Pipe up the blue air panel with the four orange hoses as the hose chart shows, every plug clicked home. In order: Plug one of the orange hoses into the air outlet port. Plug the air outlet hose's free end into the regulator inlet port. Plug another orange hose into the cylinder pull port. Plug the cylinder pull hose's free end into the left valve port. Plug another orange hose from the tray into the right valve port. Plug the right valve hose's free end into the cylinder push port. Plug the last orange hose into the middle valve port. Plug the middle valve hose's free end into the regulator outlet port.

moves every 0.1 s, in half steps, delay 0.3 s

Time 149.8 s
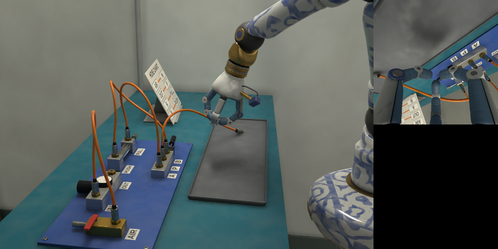C520 R520597523471595509407474474016t500484633i514508633m487508633e591503465

R519500558509478470500
R514504556509480470500
R510506558512480471500
R507508560512480471500
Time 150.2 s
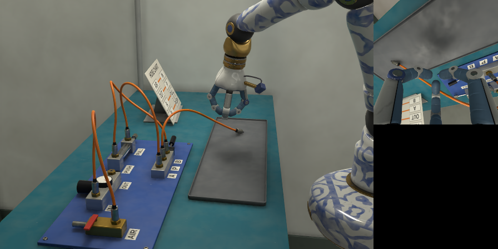C520 R528596536494599513410500457016t500484633i514508633m487508633e578508467

R505508561510480472500
R503512562509480470500
R504514559509480470500
R506520554509482475500
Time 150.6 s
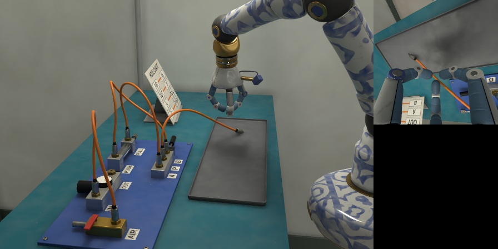C520 R531597548513597521419523445016t500484633i514508633m487508633e566516471

R508532545507486483500
R509538534506492490500
R509536520
R507526510
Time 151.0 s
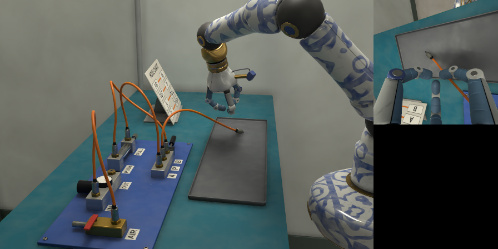C520 R533601561529591529434541437016t500484633i514508633m487508633e556524476

R504514503
hold
hold
hold
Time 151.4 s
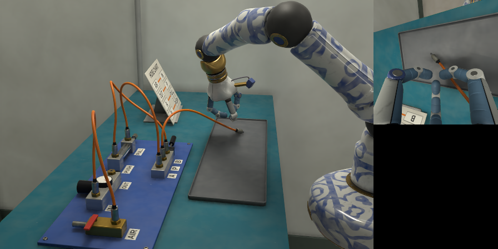C520 R534607565531590531437544436016t500484633i514508633m487508633e554527478

R508510502500502500500t500496500i504502500m496502500
R514524506500504500500
R518534508501506497500
R518536508501506497500
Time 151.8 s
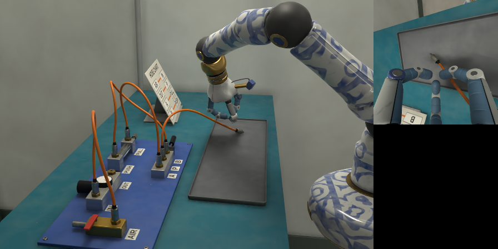C520 R535609565531590531436544437017t500483633i514509633m486508633e553527478

R515532508
R512524505501502502500
R509522504
R505520504e489514501
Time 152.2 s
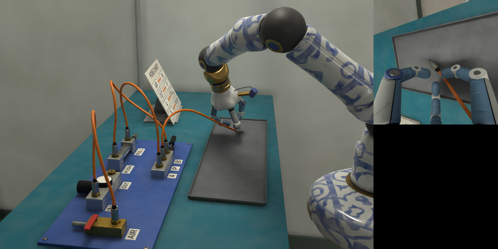C520 R539616567533589530435545439024t500480633i517510633m483510633e551530479

R502512504e490514498
R500504500
R502500499
hold
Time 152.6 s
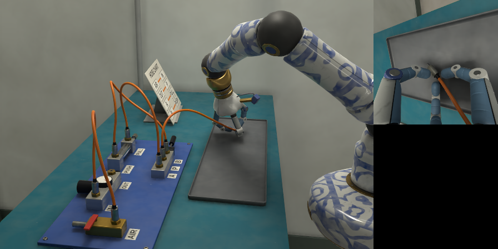C520 R540620567533590530434545439024t500480633i517510633m483510633e549532479

Rt500504500i498498500m503498500
Rt500506500i496497500m504497500
Ri496498500m504497500
Rt500504500i495498500m505497500
Rt500504500i495498500m505498500
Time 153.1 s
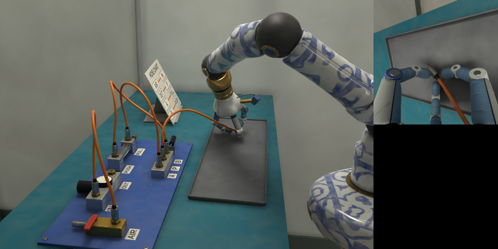C520 R540620567533590530434545439021t500482633i517509633m484509633e549532479

Rt500499500i496497500m505498500
Ri495497500m505497500
Rt500501499i498499498m502499498
Rt500505498i495498496m505497496
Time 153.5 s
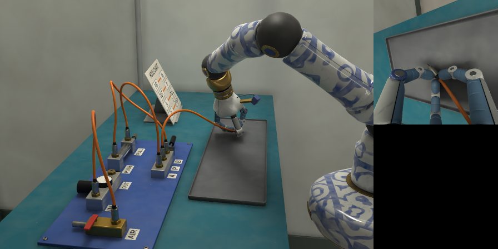C520 R540620567533590530434545439009t500488633i511507633m489506633e549532479

Rt500506498i494498495m506497495
Rt500505498i493497495m507497495
hold
hold
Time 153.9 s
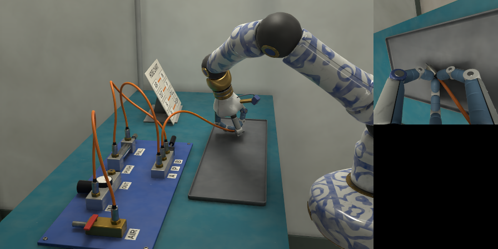C520 R540620567533590530434545439007t500489631i510505633m490505633e549532479

hold
hold
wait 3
R500498500
R500490500t500501500
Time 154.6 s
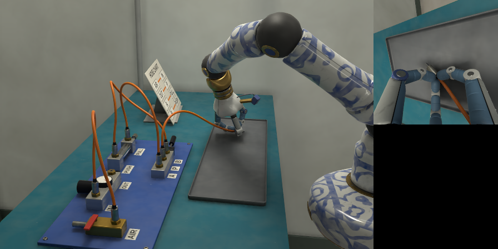C520 R540620567533590530434545439004t500492630i510505633m491504633e549532479

R500478500
R501472502m508497495
R500468500t500501500
R500462500
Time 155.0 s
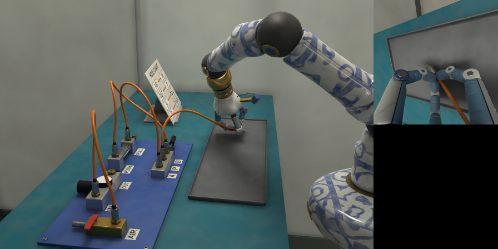C520 R540618567533590530434545440003t500493630i510504632m491504633e550532479

R500456500i493498496
R500462500
R500472500
hold
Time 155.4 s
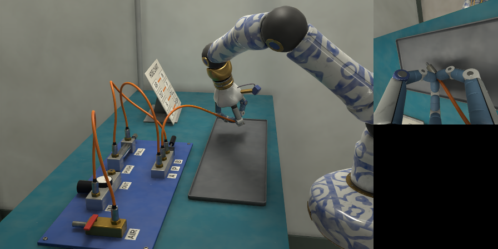C520 R540610567532590530434544439003t500493630i510504632m491504633e553528478

R500494500i492497495
Rt500502500
hold
hold
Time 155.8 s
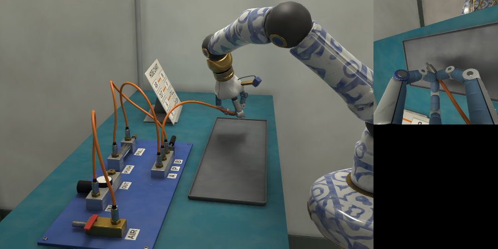C520 R540606567533590530434544440003t500493630i510504633m491503633e554527478

R498500496499502503500
R496498488498504505500
R495494478497508511500
R494492467497510515500
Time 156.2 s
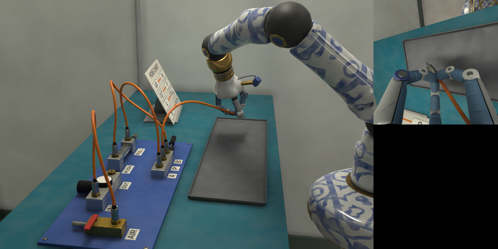C520 R540606567533590530434544440003t500493630i510504633m491504633e554527478

R492488455495516521500
R488486443494520526500
R487486437491520530500
R486486435491520530500
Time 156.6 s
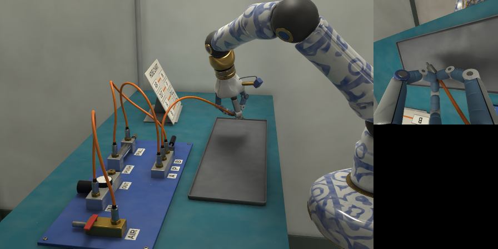C520 R538605560524594526425535444003t500493630i510504633m491504633e558522474

R486484435491522530500
R486484435492522532500
R488486434492522532500
R487486434491522530500
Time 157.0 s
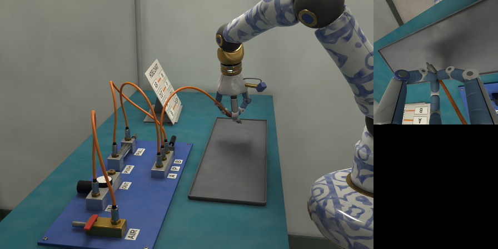C520 R534602546506598518411514456003t500493630i510504633m491504633e569514468

R488486434491522530500
R487486437492522532500
R487488437492522532500
R487488434491522530500e567486469
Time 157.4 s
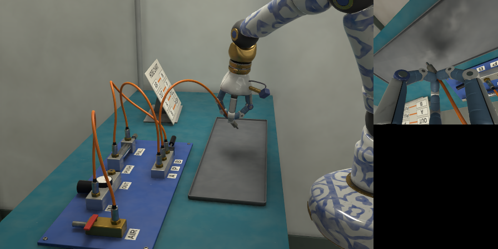C520 R531599534488598514405493469003t500493630i510504633m491504633e580508464

R487486432491520530500e559496457
R485488433494520531500
R484488436494522531500
R483490439492522532500
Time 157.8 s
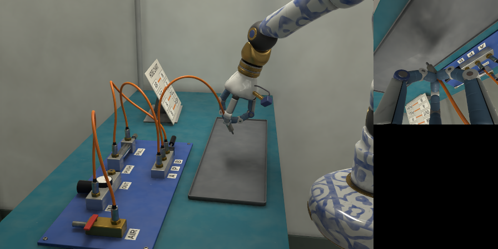C520 R527596518466593512406467487003t500493630i510504633m491504633e598503456

R482490441492520532500e550510458
R482492446492520532500
R478492450493520529500
R471492450494520526500
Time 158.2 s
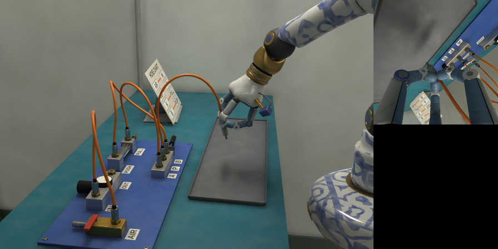C520 R523594505447583515416446504003t500493630i510504633m491504633e609505446

R451490442498516517500
R428490437499514507500e469538437
R406494443498512501500e434556424
R399500454500512500500e420562434
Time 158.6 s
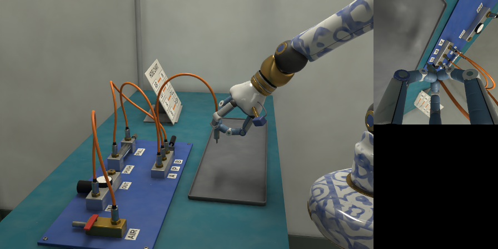C520 R516591494435573520429432517003t500493630i510504633m491504633e615507440

R395500465500510500500e416566445
R394500468498510501500e415570455
R391502470498510501500
R391504474500510500500
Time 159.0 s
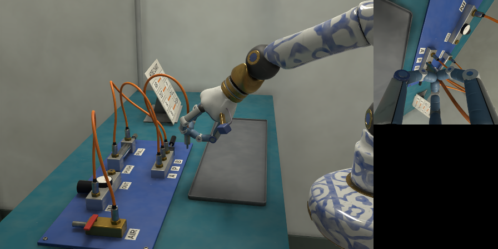C520 R495591484437573527431432524003t500493630i510504633m491504633e600521425

R390504481500510500500
R397506489498510501500
R414512496499508503500
R432520500501506502500
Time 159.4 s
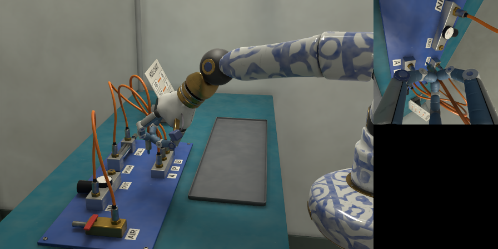C520 R472592478440573532433432530003t500493630i510504633m491504633e581537420

R454524504
R473524510
R490516507
hold
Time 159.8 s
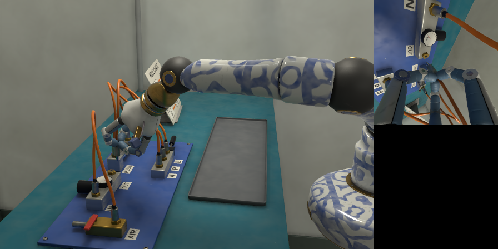C520 R457596478442573535435432534003t500493630i510504633m490504633e568548422

hold
hold
R499506503
R497514504503500501500
R497516504
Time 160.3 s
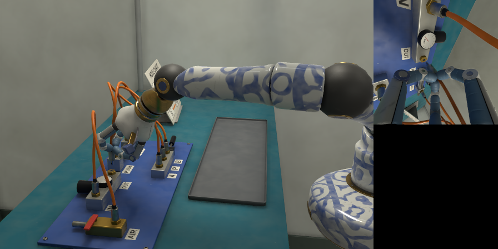C520 R456599479441573535435432534003t500493630i510504633m490504633e567548423

R499514503
R501508502
hold
hold
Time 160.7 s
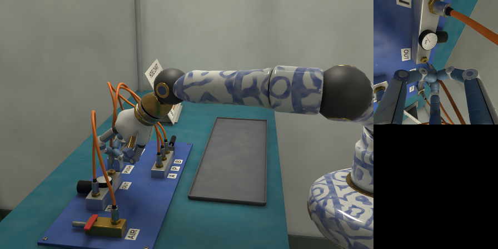C520 R455601479441572536435431533003t500493630i510504633m490504633e566550423

hold
R499502503499500498500
R498506505497500499500
R497506506497500499500
R498504505
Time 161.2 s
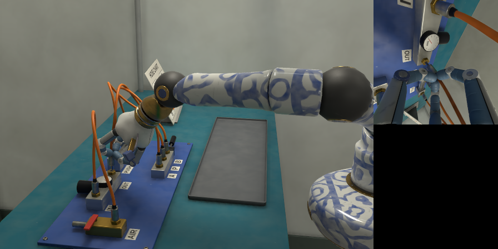C520 R455602479441572536435431533003t500493630i510504633m490504633e566550423

R498504505
R497506506
R497508504
R500508500
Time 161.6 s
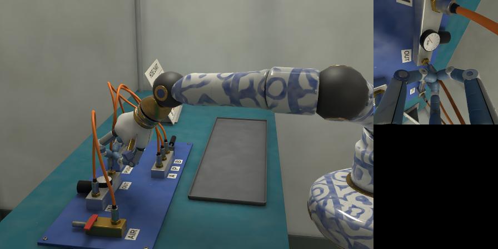C520 R455603481442573535435432534003t500493630i510504633m490504633e565550424

hold
hold
hold
R500512500t500504498i489495492m512495492
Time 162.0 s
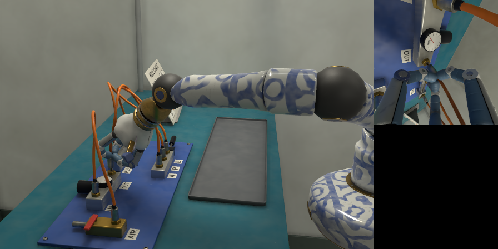C520 R454604481441573535435432534003t500493630i510504633m490504633e564550424

R500520500t500506496i486493489m515493489
R500524500t500507496m515493488
R500528500i485492488m516492488
R498534501
